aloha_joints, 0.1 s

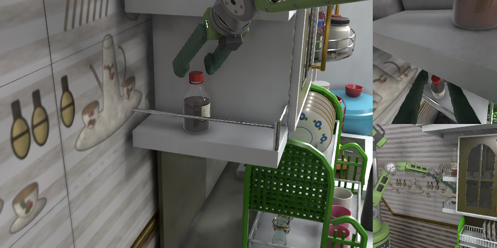R joints -51 21 82 -26 26 33, 636 595 151, 65 48 -59, 60 -80 -1, 45. Torso joints 221. Camera -291 288 432, 87 31 -39, 33 -94 -1
[-0.887, 0.367, 1.437, -0.458, 0.455, 0.568, 0.32, 0.221]

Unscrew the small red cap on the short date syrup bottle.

[-0.953, 0.403, 1.382, -0.707, 0.592, 0.912, 0.32, 0.221]
